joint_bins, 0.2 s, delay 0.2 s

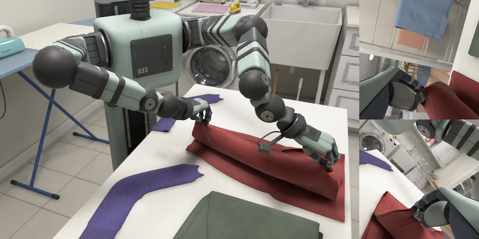R joints 108 27 54 124 -1 -13 -98, 304 74 110, -12 39 -91, -24 88 41, 0, tips 10 42 101, 18 47 105, 2 50 106, -11 42 102. L joints 108 1 50 58 76 19 -17, 662 202 129, 5 46 -89, -91 -35 -24, 0, tips 10 -38 101, 15 -50 105, 4 -51 106, -10 -44 102. Torso joints 685. Base. Camera 1043 -430 640, -75 43 -51, 50 86 -1

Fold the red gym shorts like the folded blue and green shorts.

116 132 122 116 118 110 113 0 128 128 128 128 128 128 128 128 128 128 128 128 107 108 115 85 127 124 119 0 128 128 128 128 128 128 128 128 128 128 128 128 128 128 128 128
